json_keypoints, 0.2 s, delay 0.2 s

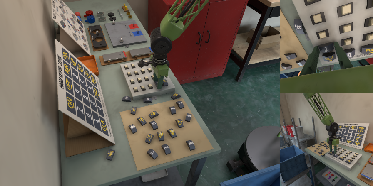R 884 -106 887, 0 -1 -100, 20 -98 1, 46. Base. Camera 1039 675 1613, -6 -71 -70, -100 9 0
{"arm": {"points": [883.4, -105.4, 1007.5, 877.3, -74.0, 887.2, 890.3, -138.6, 887.8]}, "base": [0.0, 0.0, 0.000]}

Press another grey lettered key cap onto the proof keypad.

{"arm": {"points": [883.5, -102.3, 1033.4, 877.5, -70.2, 913.4, 890.0, -134.9, 913.5]}}
